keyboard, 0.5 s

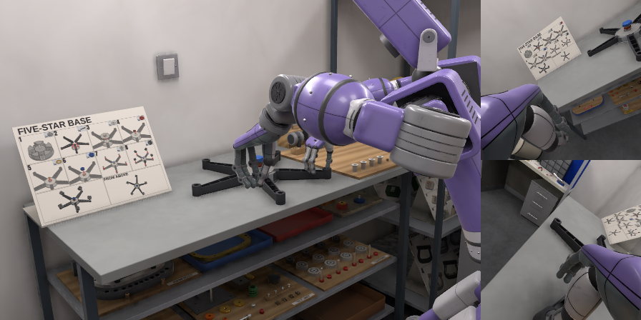R 244 536 1648, 0 100 0, -83 0 -55, 55, tips 15 12 124, 24 81 125, 6 81 125, -10 40 66. L 22 360 1035, 0 100 0, 75 0 -66, 0, tips 14 -41 123, 22 -50 125, 4 -50 125, -13 -51 122. Base. Camera 582, -1 29 96, 100 4 0

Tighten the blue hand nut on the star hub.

R> r1 s2 thumb -1 0 1
